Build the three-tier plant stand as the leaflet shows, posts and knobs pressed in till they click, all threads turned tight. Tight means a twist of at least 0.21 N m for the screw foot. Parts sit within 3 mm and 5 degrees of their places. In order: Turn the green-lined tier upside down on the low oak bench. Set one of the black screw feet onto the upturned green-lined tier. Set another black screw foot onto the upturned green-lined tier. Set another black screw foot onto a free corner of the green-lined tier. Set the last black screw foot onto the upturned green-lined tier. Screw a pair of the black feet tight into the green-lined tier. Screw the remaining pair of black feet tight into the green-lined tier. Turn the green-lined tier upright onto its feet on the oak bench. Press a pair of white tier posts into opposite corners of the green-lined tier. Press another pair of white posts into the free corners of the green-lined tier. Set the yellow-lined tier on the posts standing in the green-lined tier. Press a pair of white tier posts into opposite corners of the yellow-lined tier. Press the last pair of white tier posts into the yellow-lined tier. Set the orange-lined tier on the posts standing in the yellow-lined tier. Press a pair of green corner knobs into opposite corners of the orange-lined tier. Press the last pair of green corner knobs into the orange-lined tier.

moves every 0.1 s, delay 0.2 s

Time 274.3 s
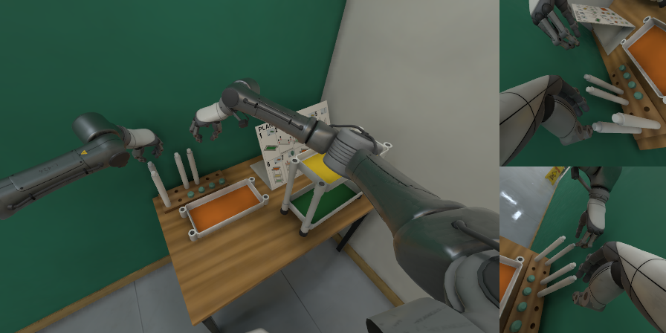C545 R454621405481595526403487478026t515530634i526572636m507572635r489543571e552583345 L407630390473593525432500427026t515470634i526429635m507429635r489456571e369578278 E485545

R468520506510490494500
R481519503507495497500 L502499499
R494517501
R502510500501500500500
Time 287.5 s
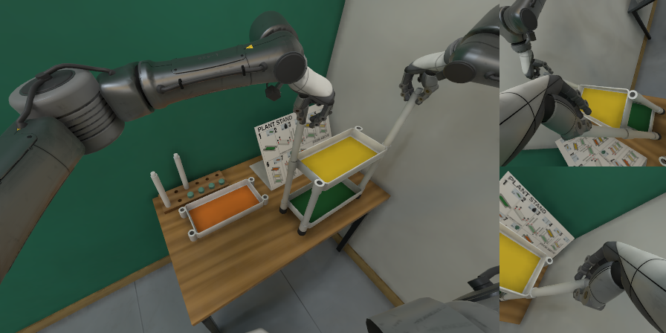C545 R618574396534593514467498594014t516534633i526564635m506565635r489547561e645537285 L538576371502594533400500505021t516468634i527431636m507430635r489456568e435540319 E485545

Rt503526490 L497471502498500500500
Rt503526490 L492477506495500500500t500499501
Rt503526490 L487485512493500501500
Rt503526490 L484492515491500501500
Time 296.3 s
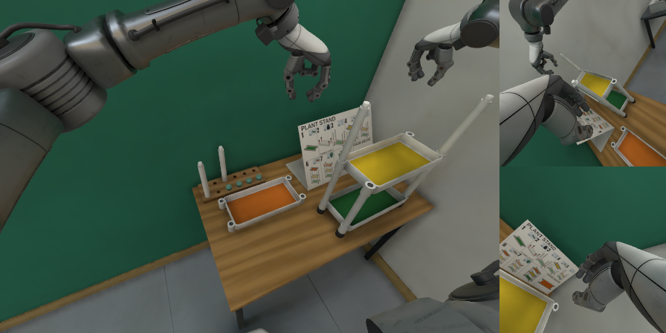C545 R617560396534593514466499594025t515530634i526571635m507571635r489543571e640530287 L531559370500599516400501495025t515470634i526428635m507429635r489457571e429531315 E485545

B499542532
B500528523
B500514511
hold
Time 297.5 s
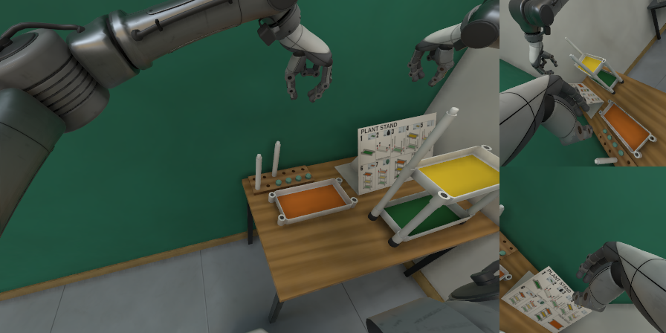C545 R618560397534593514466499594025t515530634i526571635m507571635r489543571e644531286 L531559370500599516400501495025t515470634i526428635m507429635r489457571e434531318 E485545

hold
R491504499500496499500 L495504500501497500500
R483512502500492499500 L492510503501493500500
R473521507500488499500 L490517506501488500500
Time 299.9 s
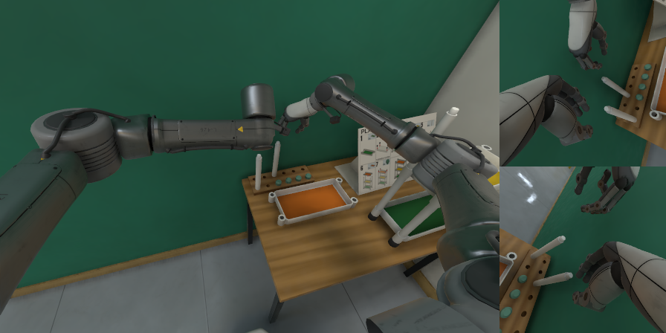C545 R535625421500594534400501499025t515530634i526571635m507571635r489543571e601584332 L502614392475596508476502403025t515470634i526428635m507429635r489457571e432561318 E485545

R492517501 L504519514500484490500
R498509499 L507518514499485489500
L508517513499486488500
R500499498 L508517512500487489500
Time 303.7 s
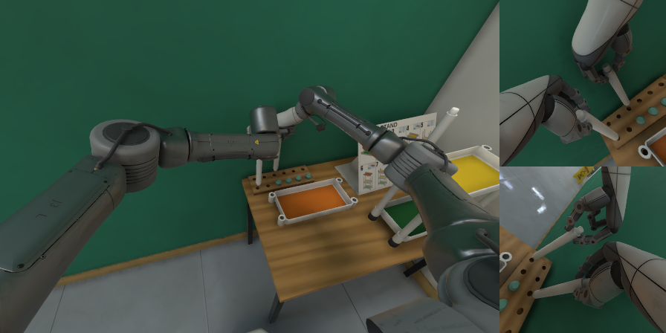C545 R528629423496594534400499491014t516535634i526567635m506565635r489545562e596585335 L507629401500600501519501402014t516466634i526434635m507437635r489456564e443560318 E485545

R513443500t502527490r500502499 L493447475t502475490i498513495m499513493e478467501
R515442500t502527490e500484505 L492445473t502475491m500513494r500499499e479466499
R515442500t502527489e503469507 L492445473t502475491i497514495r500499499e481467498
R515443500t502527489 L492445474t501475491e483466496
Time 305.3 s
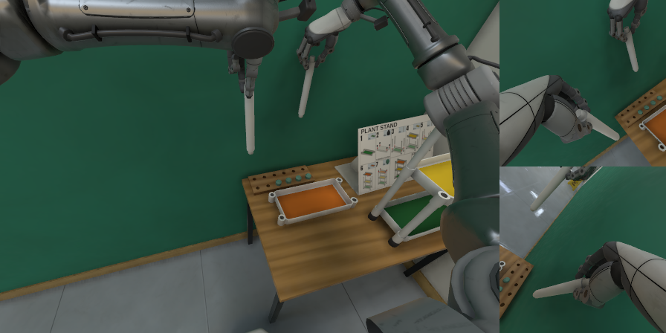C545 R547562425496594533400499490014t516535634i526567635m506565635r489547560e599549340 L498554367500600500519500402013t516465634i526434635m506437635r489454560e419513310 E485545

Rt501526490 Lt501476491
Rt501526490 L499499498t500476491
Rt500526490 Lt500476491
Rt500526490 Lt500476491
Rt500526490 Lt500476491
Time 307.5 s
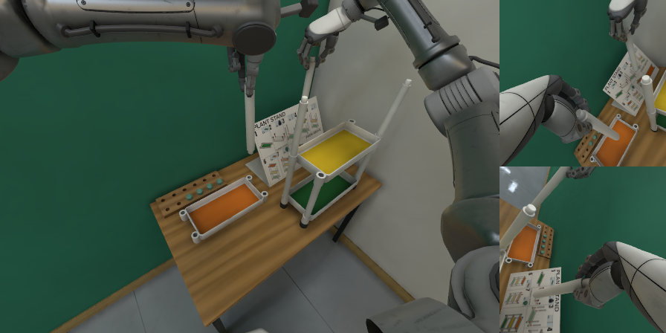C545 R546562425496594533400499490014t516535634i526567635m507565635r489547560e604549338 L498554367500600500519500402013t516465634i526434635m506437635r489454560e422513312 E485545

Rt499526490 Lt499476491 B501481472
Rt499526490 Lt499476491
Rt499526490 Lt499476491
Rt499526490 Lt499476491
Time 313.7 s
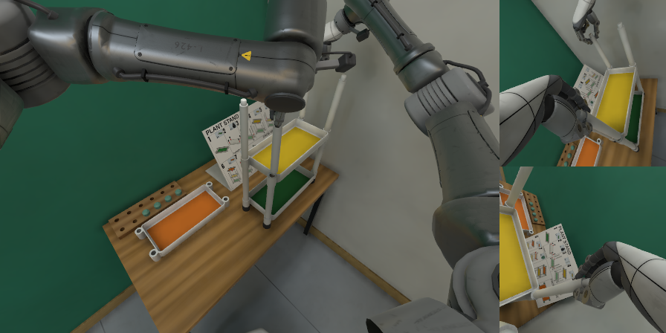C545 R550571439505596529402500517014t516535634i526566635m507565635r489547560e593551343 L516568359498600502505502400014t516466634i526434635m508437635r489454560e429519314 E485545

Rt497526490 Lt496476491
Rt497526490i497486495 L496499498t496476491
Rt497526490 L495500498t496476491
Rt497526490 L496501498t496476491
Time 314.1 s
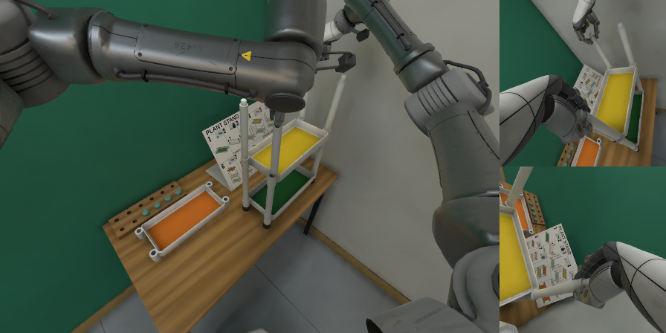C545 R550571438505596529402500517014t516535634i527566635m507565635r489547560e593551343 L515568359498600502505502400014t516466634i526434635m508437635r489454560e429519314 E485545

R499499498t497526490 L499502499t496476491
Rt497526490 L500503499t496476491
Rt497526490 L500505499t496476491i498513495
Rt497526490 L499505498t496476491
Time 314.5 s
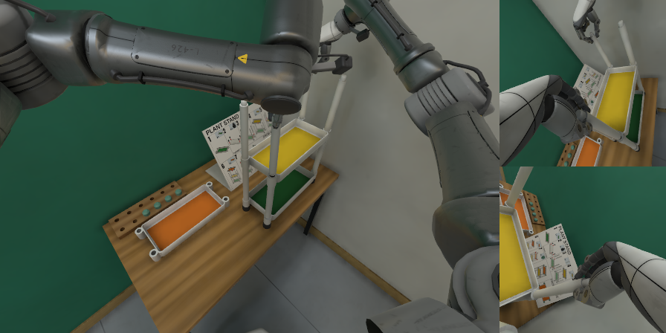C545 R550571439505596529402500517014t516535634i527566635m507565635r489547560e593551343 L515569359498600502505502400014t516466634i526434635m508437635r489454560e428520314 E485545

Rt497526490 L499504498t496476491
Rt497526490 Lt496476491i497512496m498513493
Rt497526490 Lt496476491
Rt497526490 Lt496476491
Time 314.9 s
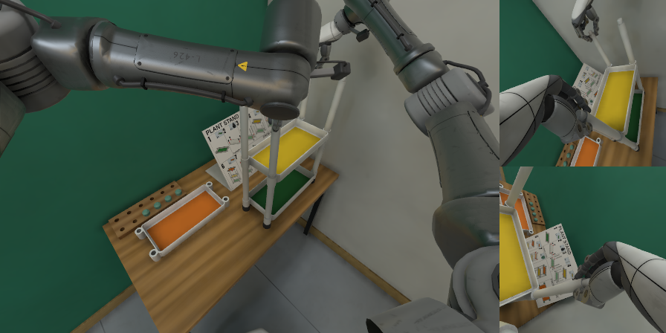C545 R550571439505596529402500517014t516535634i527566635m507565635r489547560e593551343 L515572359498600502505502400013t516466634i527435635m507437635r489454560e428521314 E485545

Rt497526490 Lt496476491
R500500498t498531487i496484493m499486493 L500500499t497471488i496515494m499515492
R502503497t498532486i496483493m499485493 L502503499t498470488i496516494
R502506497t499533486i496482493m499484493 L503506499t498469487i496518493m500516491
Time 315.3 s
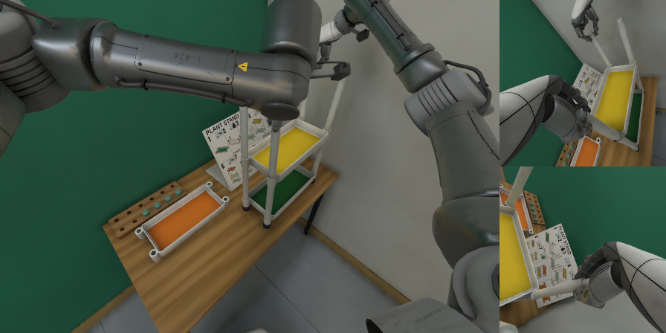C545 R550571439505596529402500517014t516535634i527566635m507565635r489547560e593551343 L515572359498600502505502400013t516465634i527434635m506438634r489454560e428521314 E485545

R501508498t499533486i496481493 L502508499t498469487m501515492
R500508498t499533486 L500509499t498469487m501514493
R499512498t499534486 L499512499t498469487
R500515500t499534486 L499515500t498469487
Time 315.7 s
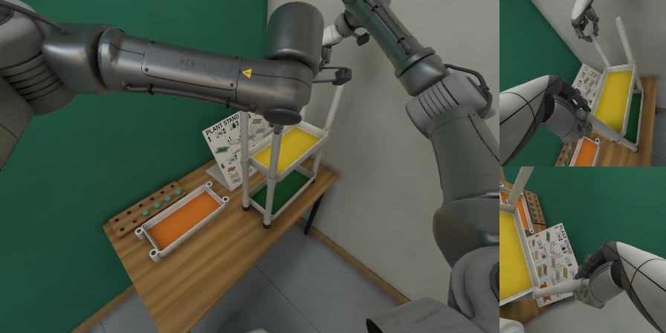C545 R551573439505595530402499517014t516535634i526565635m507564635r489547560e594553343 L516574359498600503505503400012t516465634i527434635m506440633r489454560e429523316 E485545

R500518502t499534486 L500516501t498469487m498510495
R501519502t504536484i497483494m498484492 L500517501t504467486i496517494m498511495
Rt504536484 L501513501t503468487
Rt504536484 Lt503469486
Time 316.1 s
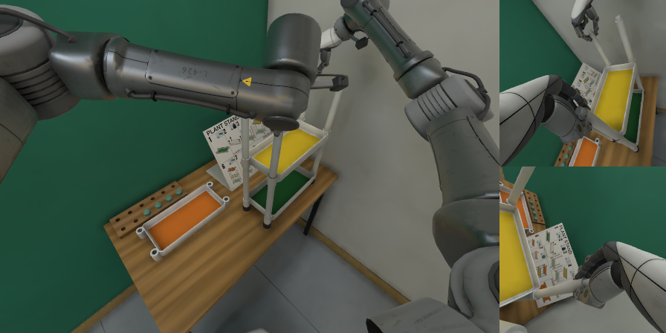C545 R551574440505595531402499517013t516535634i526565635m506564635r489547560e595554345 L516576360498600503505503400005t516463633i527433635m506451629r489454560e430525318 E485545

Rt504535484i496484494 Lt503470487i496520493m500501500
Rt504535485 Lt503470487
Rt504535485 L502512502t503471487
Rt504535485 L502515502t503470487
Rt504535485 L502517502t503470487
Rt504535485 Lt503471487
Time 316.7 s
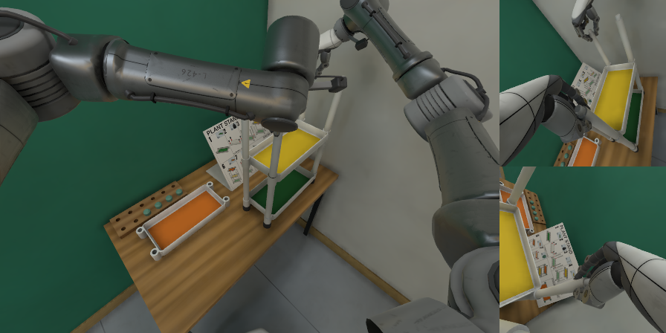C545 R551575440505595530402499517012t516536634i526565635m504563634r489547560e594554345 L516576360498600503505503400004t517462633i527432636m506452628r489454560e430526318 E485545

Rt504535485 Lt503470487
Rt504535485 Lt503470487
Rt504535485 Lt503470487
R501513502t504535485 L502508502t503471487
R501508502t504535485 L502503502t503471487
R501504502t504535485 L503498502t503470487
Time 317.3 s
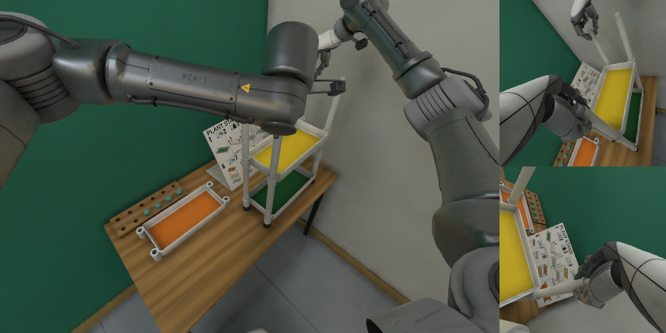C545 R551574440505595530401499517012t516536634i526565635m504563634r489547560e594554345 L516578360498600503505503400004t517462633i526431636m506452628r489454560e429526318 E485545

R500500501t504535485 L502494501t503470487
R500496499t504535485 L501493500t503470487e501494499
R499493498t504535485 Lt503470487e501494499
R498492497t504535484 Lt503471487
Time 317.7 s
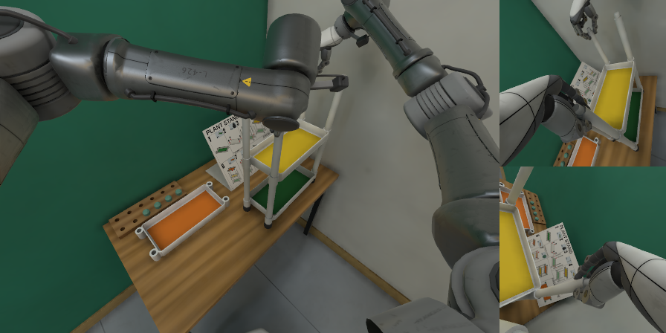C545 R551574439505596529401500517013t516536634i526565635m504563635r489547560e593553343 L516576359498600502505502400004t517462633i527431636m506452629r489454560e429524315 E485545

Rt504535484 Lt503471487i496521492
Rt504535484 L499497498t503471487
Rt504535484 Lt503471487
Rt504535484 Lt503471487
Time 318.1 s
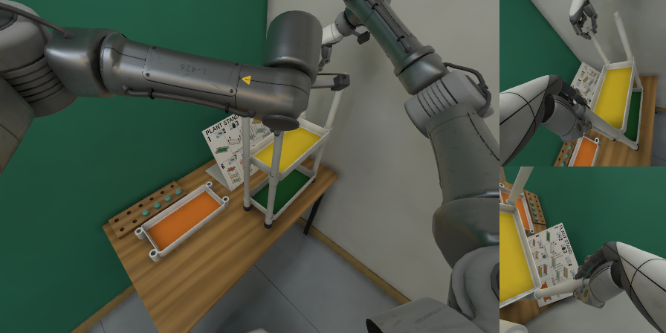C545 R551572438505596529401500517013t516536634i527565635m504563635r489547560e593552343 L516576359498600502505502400004t517461633i526431636m506452629r489454560e429523315 E485545

Rt504535484 Lt503471487
Rt504535484 Lt503471487
Rt504535484 Lt503471487
R498499497t502518494i498491497m501492496 L499500499t501485495i498511497
R499502497t500499500i500499500m500499500 L499503499t500501500i500501500m500501500
R498503497i500501500m500501500 L499504499i500499500m500499500
hold
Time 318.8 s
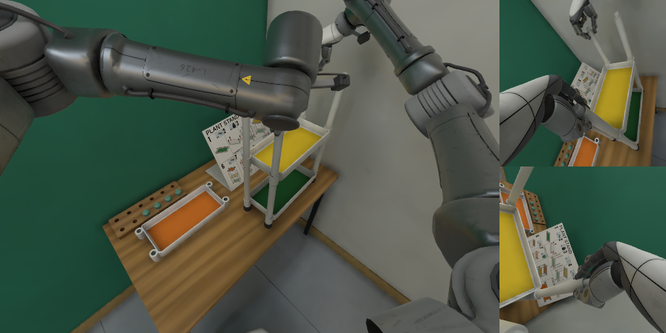C545 R551573438505596529401500517013t516535634i527566635m504564635r489547560e593553343 L516576359498600502505502400005t517462633i526431636m506452629r489454560e429524315 E485545

Rt500501500i500501500m500501500 Lt500499499i500499499m500498500
Rt500501500i500502500m500501500 Lt500500499i500499500m500497501
R499493498t500497499i500505500m500505500 L500493499t499504500i500495500m500492502r500500501
R499483498t499496499i499505500m501507500r500498505 L500483499t499507501i499495500m501481505r500502505
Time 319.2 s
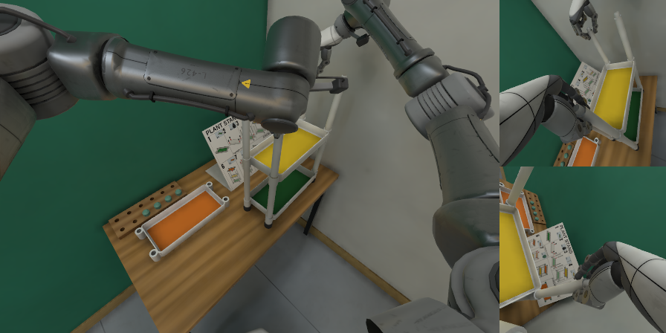C545 R551574438505596529402500517018t515532635i527567636m504566635r489547560e594553343 L516577359498600502505502400008t516464633i526429636m506451628r489454560e429524315 E485545

R498472496i499503500m502505500 L497473499t499503501i499500500m501485504
R496467494500501500500t500499500m502502500r500499506 L493468499499501499500t500499501i500503500
R490469487500503500500t500502500i500499500m502500500r500498507e500486500 L481473501497504497500i500505499m500498501r500501504
R480478476500505501500t501511498i499495499m501495499r500499505 L465487505494507494500i500504499m500499501r500501505
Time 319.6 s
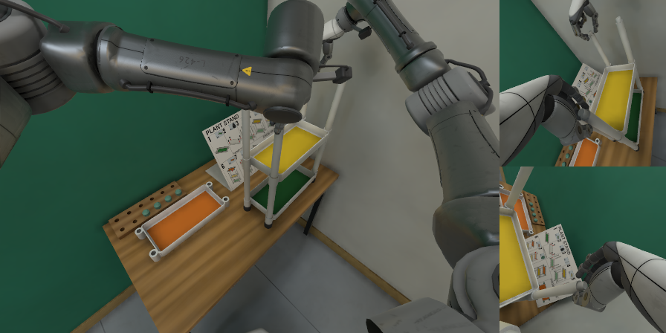C545 R551567438505596529402500517027t515529634i526572636m505572635r489545565e592548343 L515570359498600502505502400023t515469634i526426636m507434633r489456565e428520314 E485545

R471486465499507502500t500501500i500498500m500499500r500499504 L450500508491510492500m500499501
R465491458499509503500t500502500i500498500m500499500 L442506511490511490500i500502500m500499501r500500503e437523486
R463493454499510503500t501511497i499494498m500494498r500500499 L440508511489512490500t500501500m500499501
R463494452499510503500t500499501i500499500m500499500r500500501 L440509510489512490500m500499501
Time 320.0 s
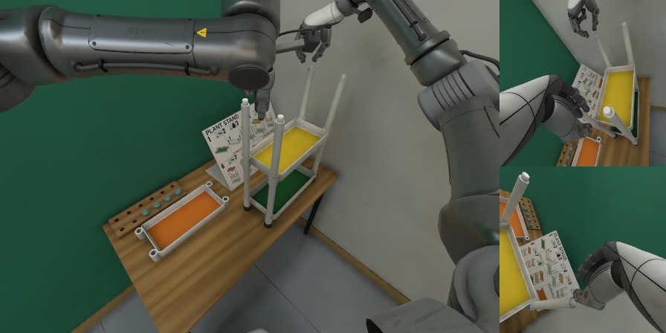C545 R542558428506596528403498525019t516534633i525569635m507569635r489544571e600549340 L501565361506600492494493400019t516467634i526430635m507433634r489457570e407524309 E485545

R463494452498510503500t500502500i500498500m500498500r500499500 L441510510489512490500r500500501
R462494453498510503500t499493502i501504501m500503501r500500501 L441511511490512490500
R462494454498510503500 L441512510490512490500
R462494454499509504500 L442515508491512491500
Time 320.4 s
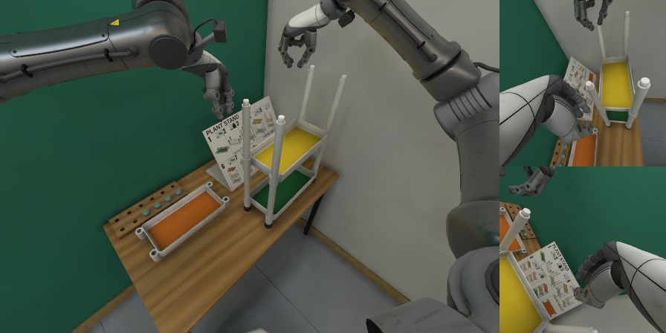C545 R528556409506596526408495539015t516536634i525566635m507567635r489543571e605551337 L477570365518595475475480405020t516468634i526431635m507432635r489457571e388535301 E485545

R462495454499509504500 L443519506492512492500
R462497454498510503500 L446524503494512493500
R461501455498510503500 L449530500496511494500
R461506456498509503500 L452535497499510496500e485523487
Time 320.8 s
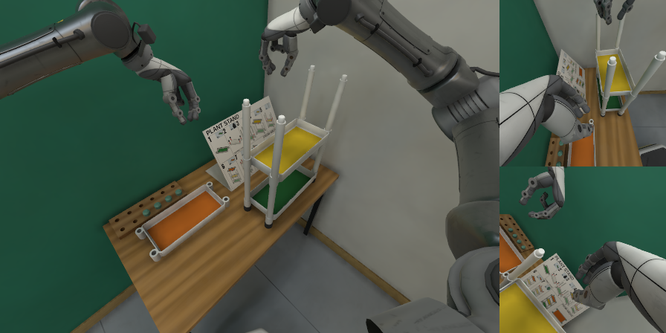C545 R513554390505597525415492552020t516533634i526569635m507569635r489544572e602551339 L454576368525588460456474414020t516468634i526431635m507432635r489457571e378545294 E485545

R461512458498509503500 L457539493501509497500
R462519460498509503500 L461542490503508499500
R464528465498508503500 L468546487505507500500
R467537472497506503500 L473549485507506501500
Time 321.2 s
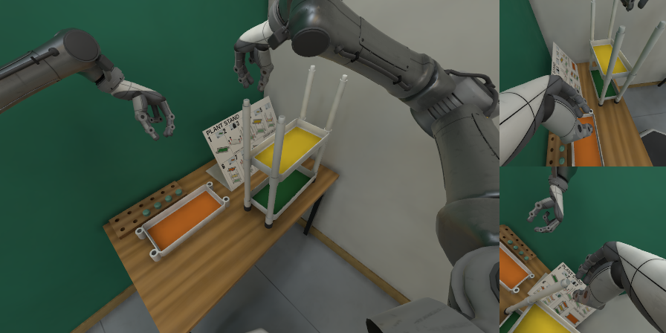C545 R498558373505598521423490563020t516533634i526569635m507569635r489544572e592553344 L436591366524586456443476421020t516468634i526431635m507432635r489457571e372555288 E485545

R472545479497505502500 L479551482509505502500
R477550486497504502500 L482552480510504503500e483524473
R481553492498503502500 L485552479511503503500
R485555497498501502500 L487552479512503503500
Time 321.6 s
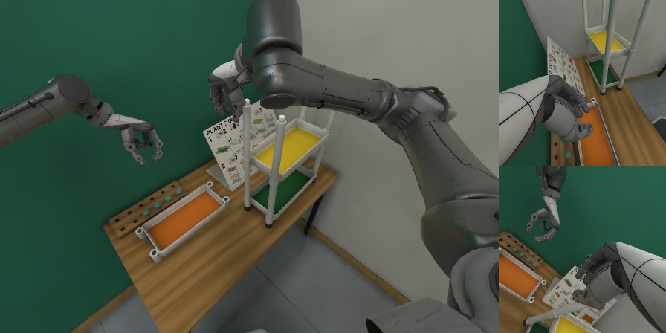C545 R485574362503598518429489570020t516533634i526569635m507569635r489544572e581565346 L425612360520591464437483424020t516468634i526431635m507432635r489457571e365565277 E485545

R488556501498500502500 L488553478512503503500
R490557504498500502500e501536489 L487553478512503503500
R492557506498500502500 L487553478511502503500
R493557507498499502500 L487553478511502503500
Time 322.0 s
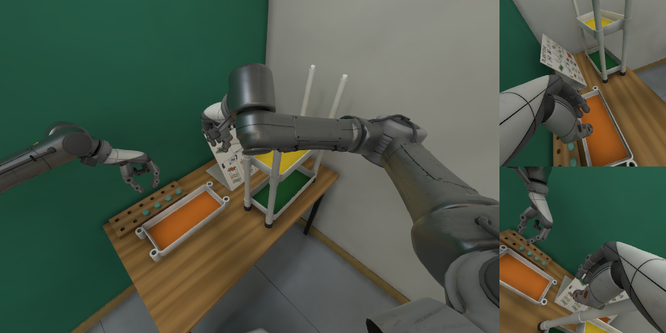C545 R478596361501599514431490572020t516533634i526569635m507569635r489544572e579580343 L419634352514597478435493425020t516468634i526431635m507432635r489457571e359576263 E485545

R493557508 L488554478512503503500
R493556508499499501500 L488553479512503503500e498524471
R493557507498499502500 L488551480511502503500
R494557508 L489547482510502503500
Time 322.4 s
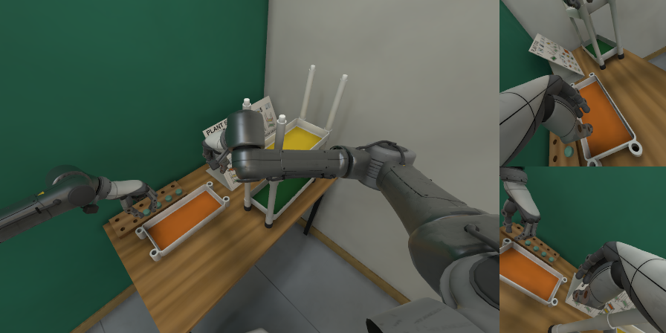C545 R475620364499599512430491571020t516533634i526569635m507569635r489544572e579594338 L413656345509599494432502427020t516468634i526431635m507432635r489457571e357586250 E485545

R494557508499499502500e496527485 L493540487507501502500
R493556509499499502500e494524486 L497529493504501501500
R493557509498500502500e491524486 L500517498
R494557509498500502500e489524485 L501507500
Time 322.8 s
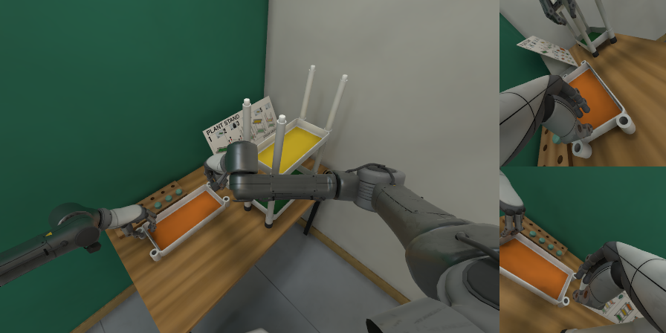C545 R471644368497600509430492571020t516533634i526569635m507569635r489544572e578605332 L409675339506600505430508429020t516468634i526431635m507432635r489457571e359594244 E485545

R495553508e488522486
R495548506499499502500
R497539505 L501498499
R499529503
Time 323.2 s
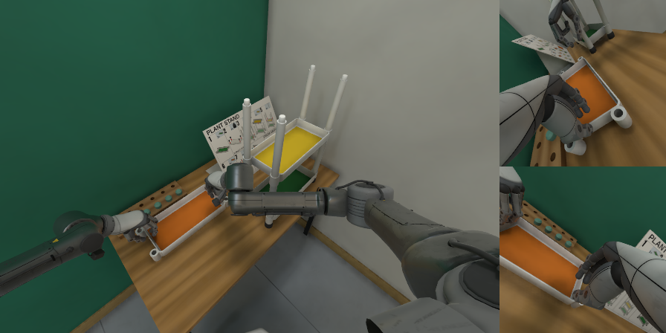C545 R468667370496600506429493570020t516533634i526569635m507569635r489544572e573614326 L409678339506600506430509429020t516468634i526431635m507432635r489457571e359595244 E485545

R500517501
hold
hold
R501498500
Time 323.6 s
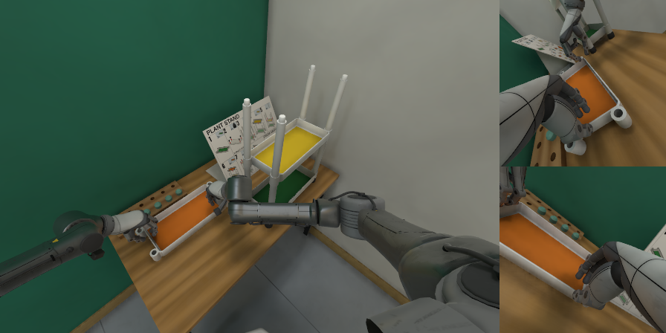C545 R467678371495600505429493570020t516533634i526569635m507569635r489544572e571618323 L409678339506600506430509429020t516468634i526431635m507432635r489457571e359595244 E485545

hold
R501499500
R501499500
R502499501 L502498500
R502499501
hold
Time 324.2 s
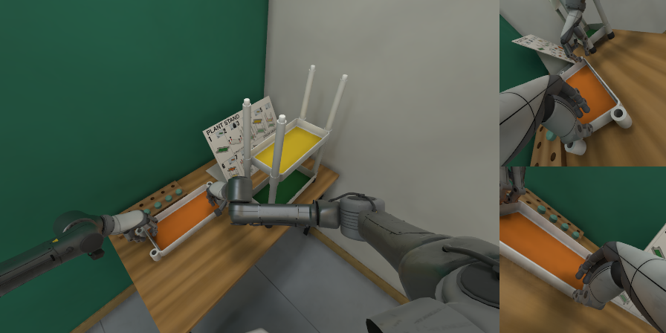C545 R467678372495600505429492570020t516533634i526569635m507569635r489544572e572618323 L409678339506600506430509429020t516468634i526431635m507432635r489457571e359595244 E485545

R501499500
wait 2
R501504499 L501504499
R501510499t500501500 L501510499500500501500t500499500i500501500m500501500
R501515499t501505500i500496500m500496500 L501515499t501496500i500504500m500505500
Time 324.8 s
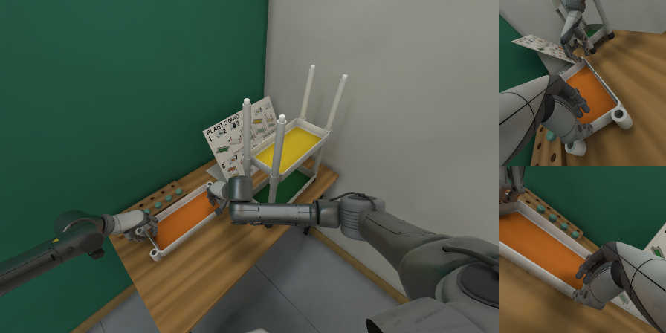C545 R467678372495600505429492570020t516533634i526569635m507569635r489544572e572618323 L409678339506600506430509429020t516468634i526431635m507432635r489457571e360595244 E485545

R501516500 L501516499i500505500
R501515499t501505500i500496500m500496500 L501515498t501496500i500505500m500505500
R501512499t501504500i500496500m500496500 L500511498t501496500i500505500m500505500
R501507499t501504500i500496500m500496500 L501506499500499500500i500505500m500505500
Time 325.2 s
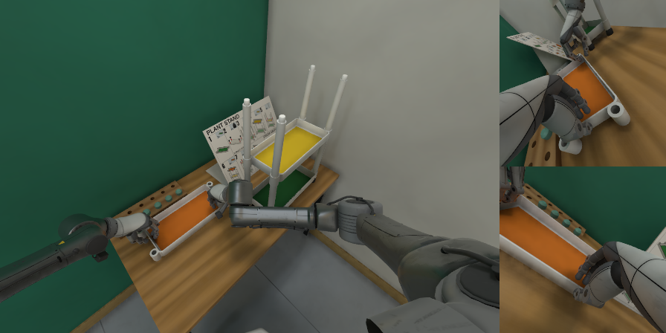C545 R468684372495600505429493570013t516537634i526566635m507566635r489544572e570621321 L409684339506600506430508429012t516464634i526436635m507436635r489457571e362599245 E485545

Rt501504500i500495500m500496500 Lt501496500i500505500m500505500
Rt501504500i500495500m500495500 L501500499t501496500i500505500m500506500
Rt501504500i500495500m500496500 Li500505500m500500499
Rt500500499i499499500m500499500 Lt500496499i499503499m500503498
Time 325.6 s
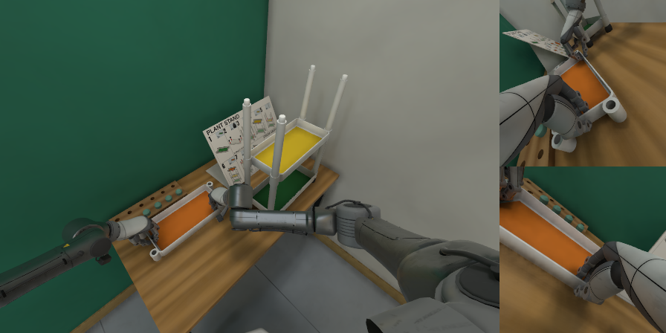C545 R468687372495600505429492570003t517541634i526561635m507561635r489544572e569622320 L409687339506600506430508429003t517460634i526441636m507441636r489457571e362600245 E485545

Rt501514494i498494497m499494496r500500499 Lt502479491i497511495m499511494r500500498
R501500500t504531485i496486493m499487492r500500497 Lt505464481i495519490m498519489r500500497
R501499500t506544474i495478489m498480487 Lt506458475i494522488m498522487r500500497
R501490499t506542475r500500497 L501490500t505460476i496522488r500500497
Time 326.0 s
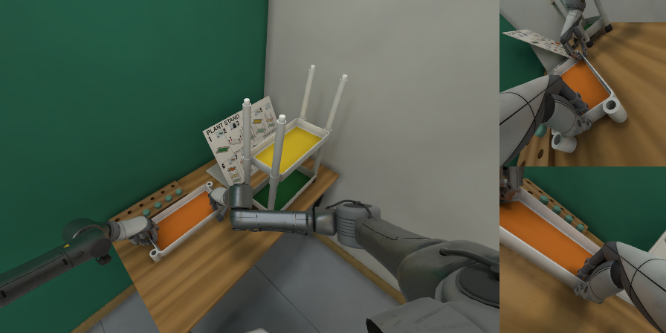C545 R468687372495600505429492570000t517543634i525559635m506559635r489544571e569622320 L409687339506600506430508429000t517458634i526443636m507443635r489457570e362600245 E485545

R501479499t505541475r500500497e504490509 L501479500t505459476i498523488r500500497
R501469499t505540476r500500497e506486512 L501469500t505460476i496522489r500500497
R501464499t505540476m497480488r500500497e506485513 L502464498t505460476m498522486r500500497
R502459497t505540476r500501497e508484513 L503459497t505459476r500499497
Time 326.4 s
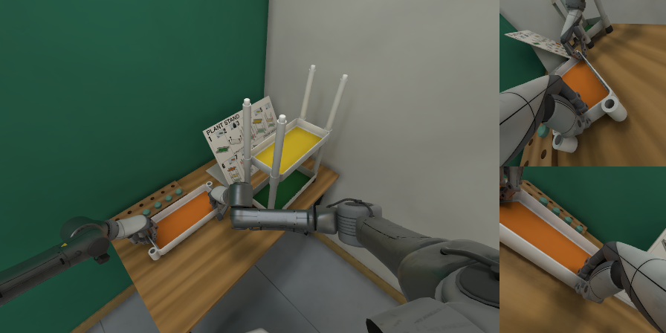C545 R468682372495600505429492570000t518545633i525559635m508559634r489544567e571619322 L409682339506600506430508429000t517457633i525444635m506443635r489457566e360597243 E485545

R503454496t505540476r500501497e509481514 L504454495t505460476r500499497
R504450494t505540476r500501497e509479515 L506450493t505460476r500499497
R504446494t505540476r500501497e509477516 L506447493t505460476r500499498
R504446493t505540476e508477516 L506447493t504460476
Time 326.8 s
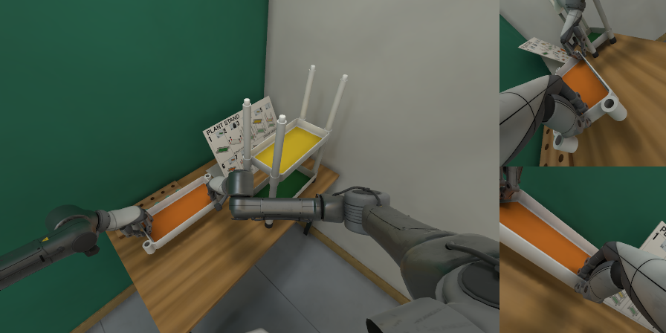C545 R468668371495600505429492570000t518545633i525559635m508559635r489544564e575614326 L410668338505600506430508429000t517457633i525443635m507443635r489456563e357591241 E485545

R504446493t505540476r500501499e506476516 L506446493t504460476r500498499
R505445493t505540476r500501499e505474515 L507446492t504460476
R505445492t505540476e504473515 L506446493t504460476
R504445493t505539476e503473515 L506446493t504460476
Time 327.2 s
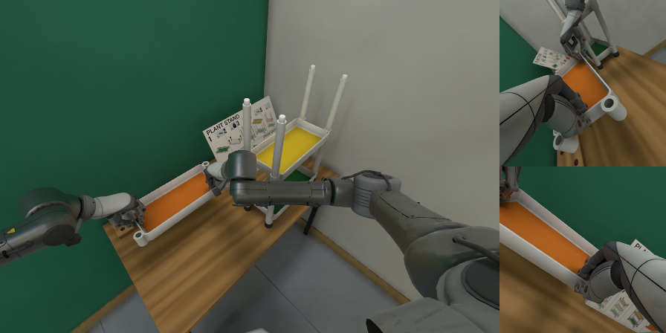C545 R470644368494600506429492570000t518545633i525558635m508559635r489546561e579602333 L412644335505600506430508429000t517457633i525443635m507443635r489454561e351576238 E485545

R504446493t505539476e501472515 L506446493t504460476
R504445493t505539476e500470515 L506446493t504460476
R504445492500499500500t504539476 L507446492500499500500t504460476
R505445492t504539476m497479487 L507446492t504460476
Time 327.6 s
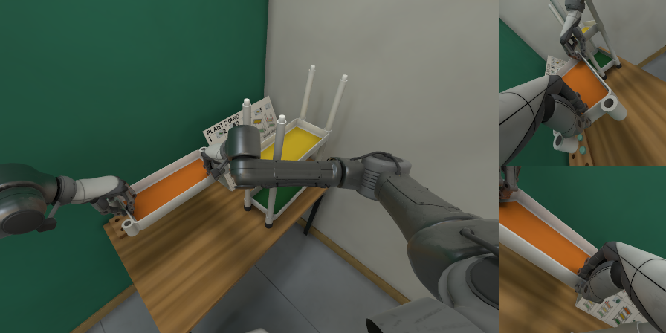C545 R472623366494600506429492570000t518545633i525558635m508559635r489546560e580591339 L414623332505600506430508429000t517457633i525443635m507443635r489453560e348563236 E485545

R505445493t504539476 L507445493t504460476
R504445493t504539477 L506446493t504460476
R504445493t504539477 L506446493t504460476
R505445493t504539477 L507445494t504460476
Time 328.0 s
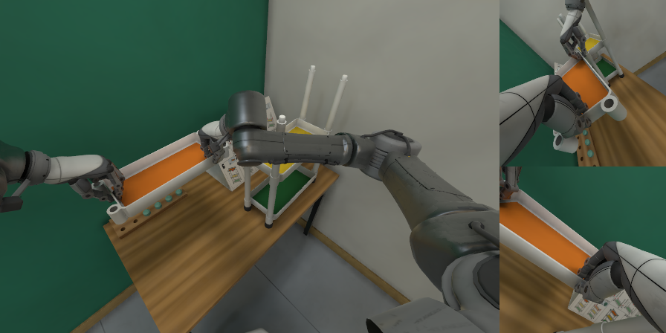C545 R474601363494600506428492569000t518545633i525558635m508559635r489546560e580579344 L416601329505600506431508428000t517457633i525444635m507444635r489453560e347551234 E485545

R507445493t504539477 L509445494t504460476i495521489
R510446495t504539477e500461507 L512446496t503460476
R514447498t504539477 L516447498t503460476e505481517
R520449502t504539477 L522450502t503459476i494519490
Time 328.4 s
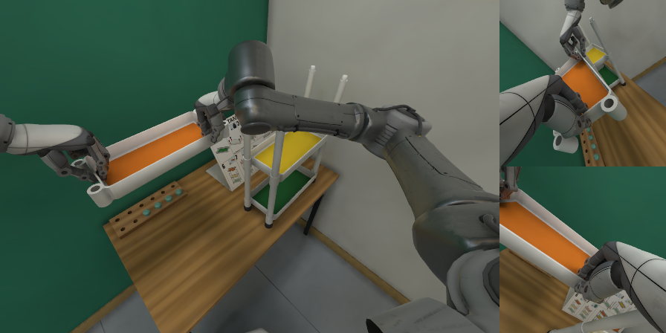C545 R476580361494600506428492569000t518545633i525558635m508559635r489546560e580564347 L418580326505600506431508428000t517457633i526444635m507444635r489453560e348541235 E485545

R526452506t504539477 L529452506500500500500t503459476
R534459511499499500500t504539477 L536460511t503459476
R540466515t504539477 L542467516500500500500t503459476i494520490
R544475519t504539477 L546476519t503459476
